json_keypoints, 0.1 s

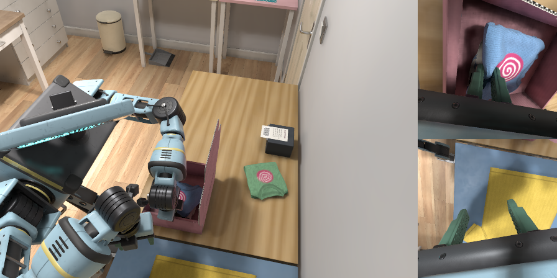R 447 -271 1031, 1 14 -99, 93 37 6, 66. L 470 -25 826, 1 42 -91, 0 91 42, 13. Base. Camera 679 -619 1813, -11 69 -71, 98 20 4
{"right": {"points": [446.4, -288.2, 1149.8, 407.5, -287.1, 1028.5, 487.2, -255.4, 1033.6]}, "left": {"points": [469.4, -75.6, 935.3, 470.0, -9.8, 833.5, 470.1, -40.1, 819.4]}, "base": [0.0, 0.0, 0.000]}

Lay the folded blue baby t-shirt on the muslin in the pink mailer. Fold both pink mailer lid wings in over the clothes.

{"right": {"points": [446.5, -288.2, 1150.1, 407.6, -287.1, 1028.7, 487.2, -255.4, 1033.8]}, "left": {"points": [469.4, -76.5, 940.7, 470.1, -5.9, 841.0, 470.1, -47.8, 822.0]}, "base": [0.1, 0.2, 0.000]}
